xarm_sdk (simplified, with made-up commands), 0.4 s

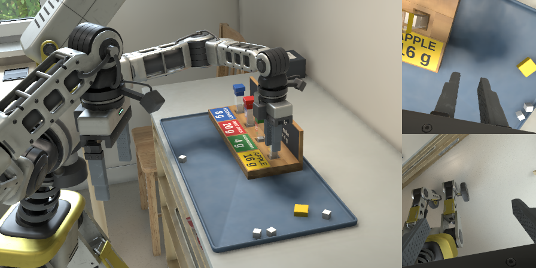R 260 -292 1177, 0 0 -100, 0 -100 0, 110. L 488 193 981, 0 0 -100, 50 -87 0, 25. Base. Camera 548 -1032 1624, -17 88 -45, 99 16 -6
right.set_servo_cartesian([260.4, -292.2, 1177.4, 180.0, 0.0, 0.0])
right.set_gripper_position(850)
left.set_servo_cartesian([487.9, 193.5, 980.9, -179.9, -0.1, 29.8])
left.set_gripper_position(194)
base.move(0.0, 0.0, 0.0)

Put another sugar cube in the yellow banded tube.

left.set_servo_cartesian([491.4, 98.8, 960.4, -180.2, 0.0, 39.7])
base.move(0.1, 0.1, 0.0)
